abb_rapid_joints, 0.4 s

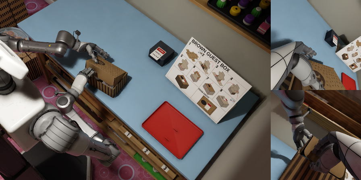R joints 21 20 -82 107 -69 -77 91, 468 59 917, 80 15 -58, 57 11 82, 28, tips 15 29 134, 24 72 135, 7 73 135, -12 73 131. L joints 22 46 -43 120 40 -41 119, 589 82 940, 5 -96 -27, -81 -20 55, 104, tips 9 10 133, 25 -110 136, 6 -113 135, -12 -113 132. Torso joints 771. Base. Camera -54 -621 2213, 42 29 -86, 67 -74 8
T_ROB_R: MoveAbsJ [21.4,19.6,-81.9,106.7,-69.2,-77.4,91.4], vmax, fine, tool0;
T_ROB_R: g_MoveTo 27.9;
T_ROB_R: Set_thumb [14.9,28.5,134.2];
T_ROB_R: Set_index [24.4,71.9,135.3];
T_ROB_R: Set_middle [6.6,73.4,135.3];
T_ROB_R: Set_ring [-11.5,73.4,131.4];
T_ROB_L: MoveAbsJ [21.6,45.8,-43.0,119.9,39.6,-41.4,119.4], vmax, fine, tool0;
T_ROB_L: g_MoveTo 103.7;
T_ROB_L: Set_thumb [8.8,9.7,133.1];
T_ROB_L: Set_index [24.9,-110.4,135.5];
T_ROB_L: Set_middle [6.5,-112.9,135.3];
T_ROB_L: Set_ring [-11.6,-112.9,131.7];
Set_torso [770.6];
Set_base [0.0,0.0,0.0];

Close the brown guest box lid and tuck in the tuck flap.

T_ROB_R: MoveAbsJ [17.9,21.8,-83.0,115.3,-68.8,-79.7,85.5], vmax, fine, tool0;
T_ROB_R: g_MoveTo 28.7;
T_ROB_R: Set_thumb [15.1,28.5,134.0];
T_ROB_R: Set_index [25.4,72.8,135.3];
T_ROB_R: Set_middle [6.6,73.0,135.3];
T_ROB_L: MoveAbsJ [17.7,45.4,-43.5,119.4,32.9,-33.7,111.7], vmax, fine, tool0;
T_ROB_L: Set_thumb [9.0,10.5,132.4];
T_ROB_L: Set_index [25.0,-112.6,134.7];
T_ROB_L: Set_middle [6.4,-112.3,135.7];
T_ROB_L: Set_ring [-11.1,-113.0,131.6];
Set_base [0.0,-0.1,0.0];
